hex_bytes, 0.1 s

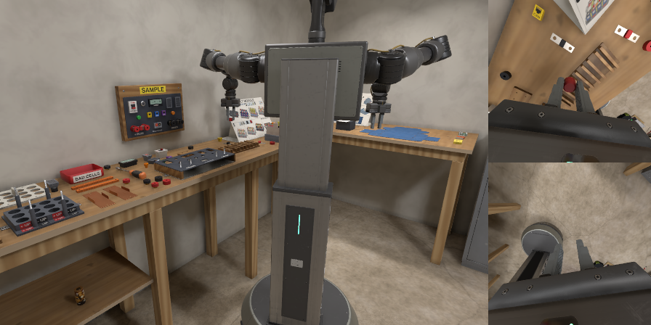R 691 288 1529, 0 100 0, 100 0 7, 27. L -84 289 1827, 0 100 0, 97 0 -23, 23. Base. Camera 1321, 0 30 95, 100 0 0

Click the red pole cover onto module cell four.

800800800800800800C1880D8067FD800800800FFF9147F9748
